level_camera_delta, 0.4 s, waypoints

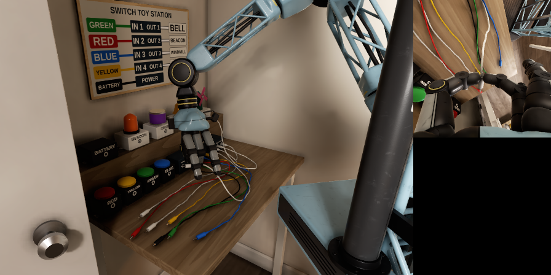R -38 370 737, 10 97 -23, 43 -25 -87, 3, tips 0 -15 158, 30 94 177, 0 11 161, -30 97 176. Base. Camera 528, 0 35 94, 100 0 0

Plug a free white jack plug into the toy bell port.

R507479650485550496497t500523483i500501500m500464468 B500500500
